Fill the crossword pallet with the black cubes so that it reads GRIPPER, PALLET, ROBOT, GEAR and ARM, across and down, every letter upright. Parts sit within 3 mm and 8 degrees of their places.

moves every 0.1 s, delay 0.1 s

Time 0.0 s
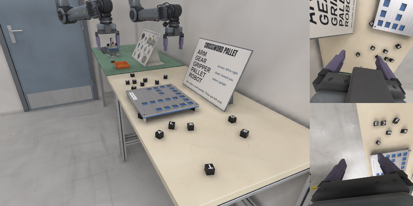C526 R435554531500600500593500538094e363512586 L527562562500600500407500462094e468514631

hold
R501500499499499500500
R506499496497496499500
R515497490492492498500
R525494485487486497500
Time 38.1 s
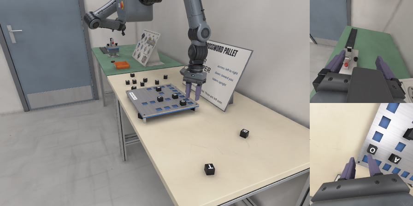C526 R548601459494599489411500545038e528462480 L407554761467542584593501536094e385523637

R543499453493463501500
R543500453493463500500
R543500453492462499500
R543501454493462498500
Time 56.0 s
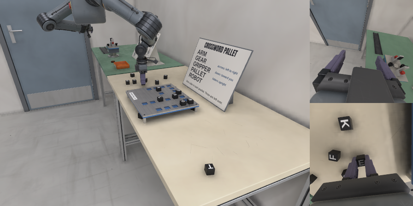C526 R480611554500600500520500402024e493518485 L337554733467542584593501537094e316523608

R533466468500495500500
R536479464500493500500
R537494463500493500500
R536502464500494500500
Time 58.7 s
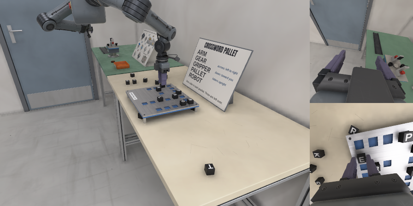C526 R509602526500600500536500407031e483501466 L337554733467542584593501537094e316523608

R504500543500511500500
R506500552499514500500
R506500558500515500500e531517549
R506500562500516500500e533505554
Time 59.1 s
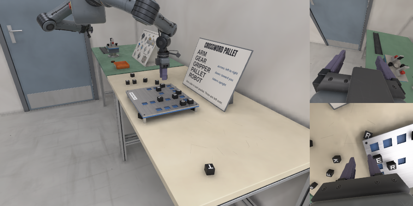C526 R512601546500600500519500402038e496507482 L337554733466542584593501537094e316523608

R506501563500517500500e534494560
R507502562500516500500e529491562
R506512559500515500500e520499562
R505523555500515500500e510511559
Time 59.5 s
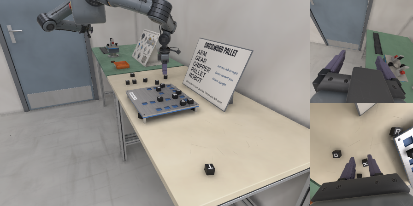C526 R515602573500600500494500400038e509506510 L337554733466542584593501537094e316523608

R504523544500512500500
R503516532500508500500
R502508516500505500500
hold
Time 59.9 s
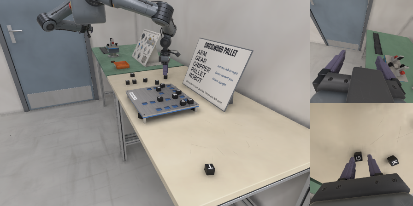C526 R517611591499600499477499403038e509511526 L337554733467542584593501537094e316523608

R500500499
hold
R500501500
R500508500500499499500
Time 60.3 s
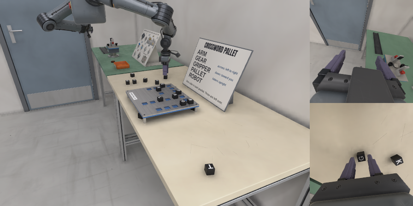C526 R517611591499600500477500403038e509511526 L337554733467542584593501537094e316523608

R500515499500498499500
R499515500
R500510500501499500477
R500505500
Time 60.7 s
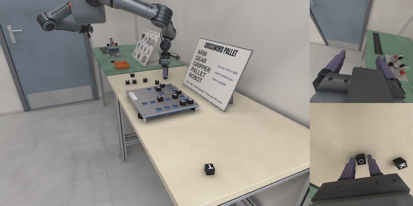C526 R517616591500600500479500402038e508514526 L337554733467542584593501537094e316523608

R500502500500500500500
hold
hold
hold
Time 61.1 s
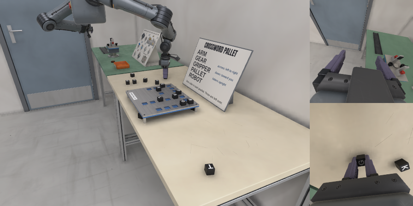C526 R517617591500600500479500402024e508514527 L337554733467542584593501537094e316523608

R500498498500501500500
R500486487500506500500
R502472475500511500500
R503463460500517500500
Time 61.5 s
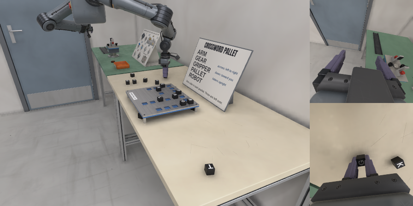C526 R517609584501600500467501406024e508511519 L337554733467542584593501537094e316523608

R503461451500522500500e499472449
R502473444500524501500e494472448
R502487442500526501500e486483448
R502497441499527501500e480491449
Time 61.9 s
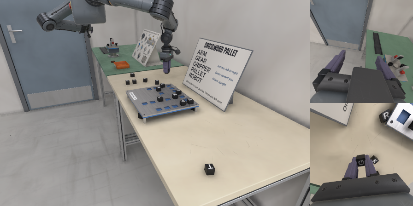C526 R518599562501600501438501422024e505501495 L337554733467542584593500537094e316523608

R502501442499526501500e477493452
R502508444500525500500e475495457
R502514448500523500500e474500463
R502515458500519500500
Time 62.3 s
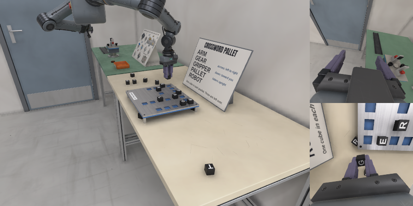C526 R518603534500600500411500454024e494500476 L337554733467542584593501537094e316523608

R501513470500514500500
R501507484500507500500
hold
hold
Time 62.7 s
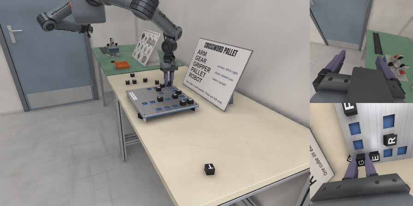C526 R519606528500600500407500463024e490500472 L337554733467542584593501537094e316523608

hold
R500500500
R500501500
R500503500
R500504500
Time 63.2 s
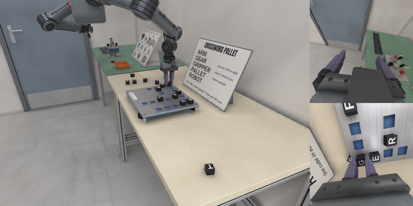C526 R519606529500600500407500463024e490500472 L337554733467542584593501537094e316523608

R500506500
R500507500500500500515
R500505501500500500507
hold
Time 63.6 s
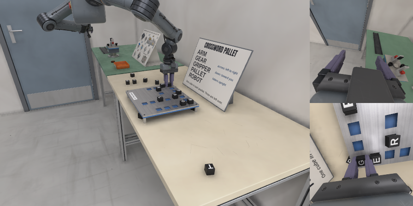C526 R519608529500600500407500463024e490501473 L337554733467542584593501537094e316523608

hold
R500500500
hold
hold
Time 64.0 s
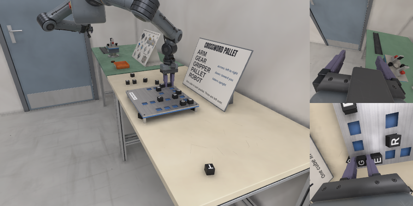C526 R519609529500600500407500463031e490501473 L337554733467542584593501537094e316523608

hold
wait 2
R500486500
R499474502500500500507
R493481508
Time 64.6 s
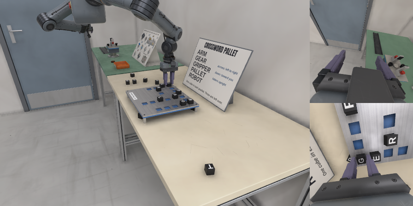C526 R519603529500600500407500463031e489499471 L337554733467542584593501537094e316523608

R485494518500499500500
R475500530500497500500
R469500536500497500500
R466500540500497500500e517510525
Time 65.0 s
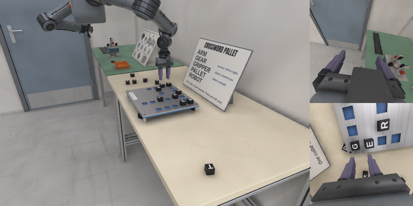C526 R509601541500600500408500460038e493501476 L337554733467542584593501537094e316523608

R464500542500496500500e519512532
R463500543500496500500e519514536
R463501544500496500500e521511544
R463500544500496500500e525500554
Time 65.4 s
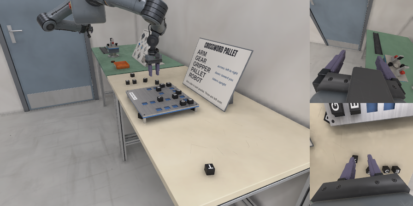C526 R490601563501600500411501454038e502507492 L337554733466542584593501537094e316523608

R464499543500496501500e524493561
R464500542500497501500e518496564
R463500542500497500500e513496568
R463500542500496500500e506498568
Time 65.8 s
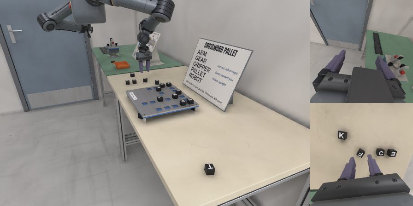C526 R476601580501600500413501450038e511504521 L337554733466542584593501537094e316523608

R464502542500496500500e499496570
R465513541500497500500e491506565
R467523538500497501500e484520553
R472522531500497501500e483521539
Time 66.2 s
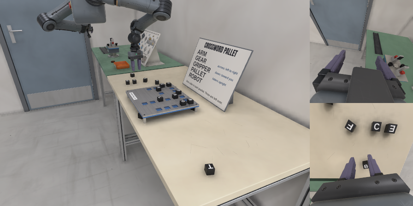C526 R461607598500600500416500445038e507508550 L337554733466542584593501537094e317523608

R481515522500498500500e486515527
R491507511e493507513
R497502503
hold
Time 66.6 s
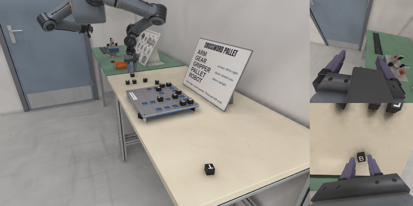C526 R456611604500600500417500444038e503512557 L337554733467542584593501537094e316523608

hold
R500508501
R500516501
R499515500
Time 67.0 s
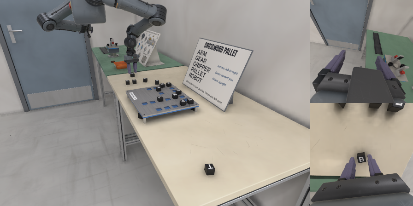C526 R455615604500600500417500444038e503514557 L337554733467542584593501537094e316523608

R500510500501500500477
R501506500
hold
hold
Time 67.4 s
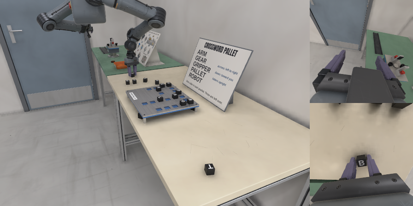C526 R456617604500600500417500444025e502516557 L337554733467542584593501537094e316523608

hold
hold
R501497498
R505485489500497500500
R511473477500493500500
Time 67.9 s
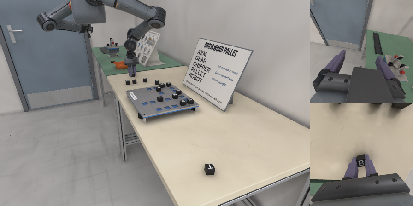C526 R456616603500600500418500443024e504514555 L337554733467542584593501537094e316523608

R518464464499490500500
R522461455499488500500e521463456
R525473450500486500500e517467444
R526488446499485500500e510477436
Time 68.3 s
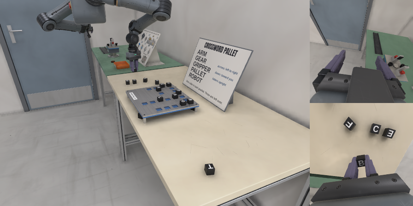C526 R464600587500600501428501430024e512500535 L337554733467542584593501537094e316523608

R525496446499486500500e503483431
R526499447500486500500e494485428
R526500447500485500500e485489424
R526500446500485500500e473496420
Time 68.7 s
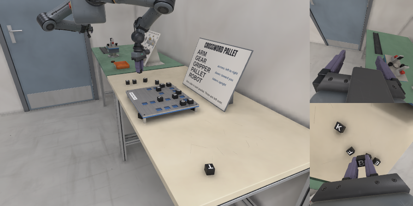C526 R476599562500600500446500416024e509493503 L337554733467542584593500537094e316523608

R525501446500485500500e464498423
R525501446500485500500e458496430
R527500446500485500500
R527500446500485500500
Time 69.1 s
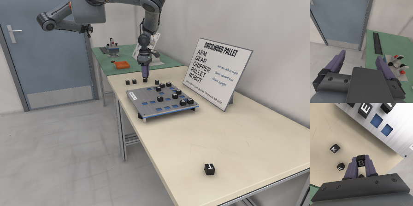C526 R487599538500600500466500406024e491491471 L337554733467542584593500537094e316523608

R526500446499485499500
R526500447499485499500
R526500447500485500500
R526500447500485500500
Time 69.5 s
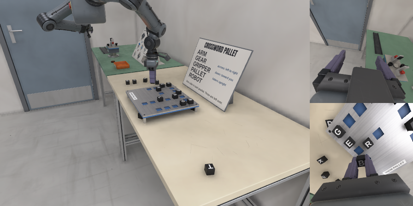C526 R500599511500600500491500400024e472489456 L337554733467542584593501537094e316523608

R526500447500485500500
R526500447500485500500
R527500446500485499500
R526501447499485499500
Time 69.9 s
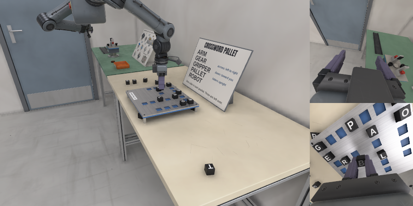C526 R510599490500600501511501401024e462488451 L337554733467542584593501537094e316523608

R525507449499485500500
R523514453500487500500
R519515462500489499500
R513513472499492499500
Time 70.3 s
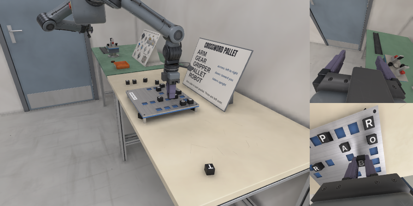C526 R520603468500600501531501405024e465488452 L337554733467542584593501537094e316523608

R507508486499496500500
R502502496
R500500500
hold
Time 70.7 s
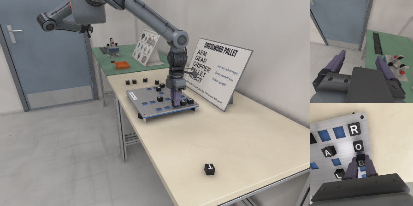C526 R523606462500600500537500407024e467489453 L337554733467542584593501537094e316523608

hold
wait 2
R501500501
hold
hold
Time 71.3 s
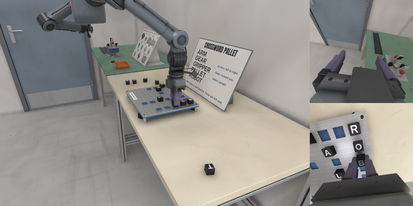C526 R523606463500600500537500407024e467489453 L337554733467542584593501537094e316523608

hold
R499502499
R499504499
R499506500
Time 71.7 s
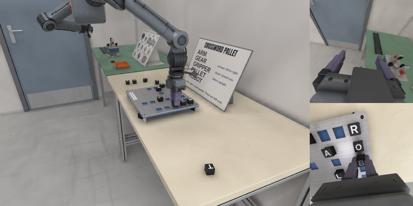C526 R523607462500600500537500407024e467489453 L337554733467542584593501537094e316523608

R500507500501500500514
R500505500500500500507
R500501500
hold
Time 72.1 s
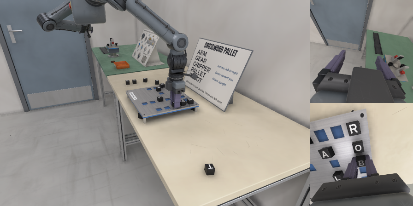C526 R523609462500600500537500407038e468489454 L337554733467542584593501537094e316523608

hold
hold
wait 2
R500486500
R499474501501500500507
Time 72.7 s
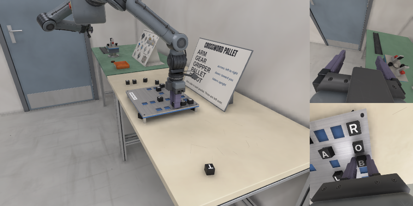C526 R523608462500600500537500407031e467489453 L337554733467542584593501537094e316523608

R493481509
R486494520
R478500532500501500500
R472501539
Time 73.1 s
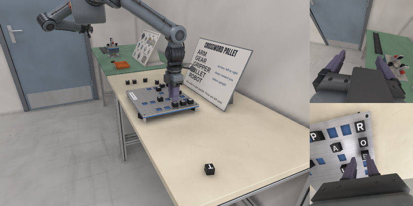C526 R519601469500600500537500407035e461487450 L337554733467542584593501537094e316523608

R469500544500501500500
R467500547500501501500
R467501547500502501500
R467500547
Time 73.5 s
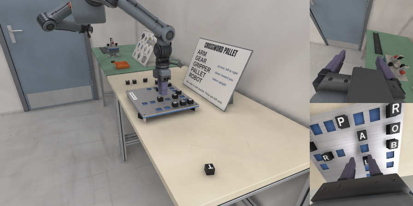C526 R505601489500600500535500406038e461487450 L337554733467542584593501537094e316523608

R467500547500501500500
R467500546500501500500
R467500547501502500500
R467500547e532508519
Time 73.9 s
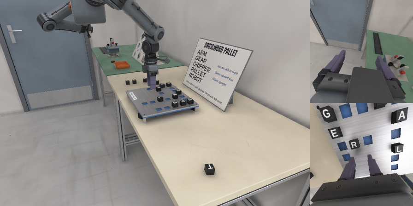C526 R490601510500600500532500405038e469490454 L337554733467542584593501537094e316523608

R467500547500501501500e540511527
R469500546500501500500e543515535
R466501547500502501500
R467500547
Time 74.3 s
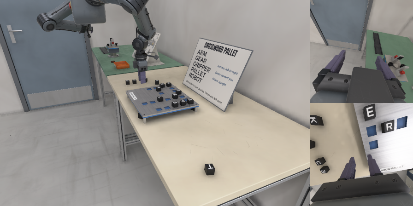C526 R475601531500600500531500405038e488496469 L337554733466542584593501537094e316523608

R467500547500501500500
R468502547500502500500e539527576
R469513545e528531579
R470524542500501500500e514536573
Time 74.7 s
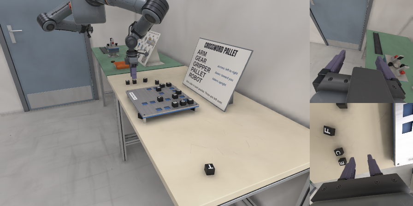C526 R461602552500600500528500404038e505509501 L337554733466542584593501537094e316523608

R475522534500501500500
R482515525500501500500
R491507512
R498502503
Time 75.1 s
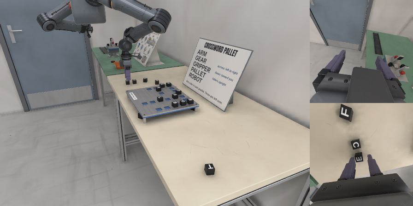C526 R451611566500600500527500404038e505519520 L337554733467542584593501537094e316523608

hold
hold
hold
hold
